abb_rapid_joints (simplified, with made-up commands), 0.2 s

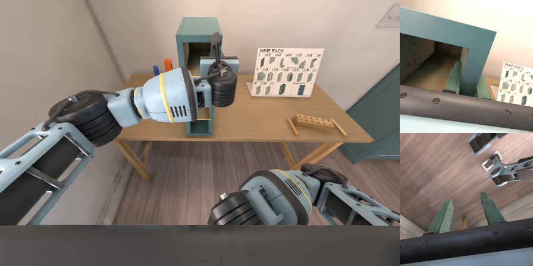R joints 74 19 -83 144 60 -115 51, 209 -62 105, -1 1 -100, -91 43 1, 50. L joints 108 3 -84 82 -7 -78 -94, 690 -57 392, 100 -1 2, -1 -100 0, 18. Torso joints 428. Base. Head 0 50. Camera 181 0 572, 64 0 -77, 0 -100 0
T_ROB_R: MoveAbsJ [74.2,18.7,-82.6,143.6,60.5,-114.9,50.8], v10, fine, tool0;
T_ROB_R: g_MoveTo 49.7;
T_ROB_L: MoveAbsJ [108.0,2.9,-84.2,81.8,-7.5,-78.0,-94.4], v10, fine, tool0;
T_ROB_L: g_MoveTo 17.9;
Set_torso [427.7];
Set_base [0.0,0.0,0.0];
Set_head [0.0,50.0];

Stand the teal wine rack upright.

T_ROB_R: MoveAbsJ [74.1,18.6,-82.8,143.6,60.3,-114.9,50.9], v10, fine, tool0;
T_ROB_L: MoveAbsJ [107.7,3.2,-84.1,82.1,-7.1,-77.9,-94.6], v20, fine, tool0;
T_ROB_L: g_MoveTo 49.9;
